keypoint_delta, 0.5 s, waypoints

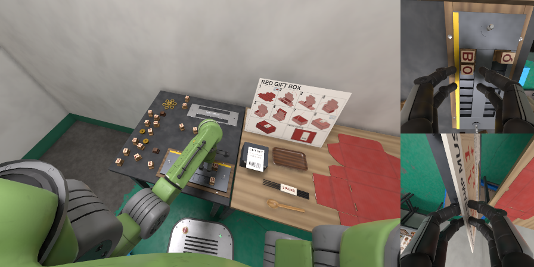R 656 440 -214, 34 93 -15, 0 16 99, 0, tips 18 -7 145, 18 7 146, -18 7 146, -18 -6 146. L 33 683 306, 0 100 -1, -27 -1 -96, 40, tips 18 28 147, 18 -28 147, -18 -28 146, -18 27 147. Base. Head 8 55. Camera 1557, 0 82 57, 100 0 0

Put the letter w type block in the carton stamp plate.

R499498501501499494501501502t500523486i501464475m501465477r501537472 L405479543505501506502500497t500500500i500500500m500500500r500500500 B500500500 E500499
